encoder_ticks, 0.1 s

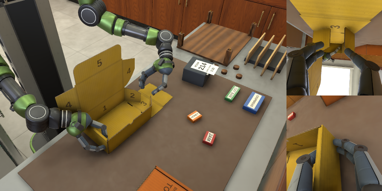R joints -6 -5 77 83 -52 33, 549 -50 49, 71 31 -64, 11 -94 -33, 6, tips 0 -15 144, 12 5 143, -12 12 145. L joints 35 -1 80 68 -71 154, 468 247 90, 9 -84 -53, 99 11 0, 48, tips 0 33 146, 12 -32 147, -12 -32 147. Torso joints 725. Base. Camera 995 -258 733, -54 49 -68, 67 74 0
1976,1992,2924,2996,1458,2421,6,0,-15,144,12,5,143,-12,12,145,2446,2037,2958,2825,1239,3802,48,0,33,146,12,-32,147,-12,-32,147,725,0,0,2048

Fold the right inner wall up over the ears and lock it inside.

1977,1993,2923,2996,1455,2420,0,0,-3,138,12,-5,138,-12,6,142,2434,2032,2959,2805,1262,3789,55,0,36,146,12,-35,147,-12,-35,147,725,0,0,2048
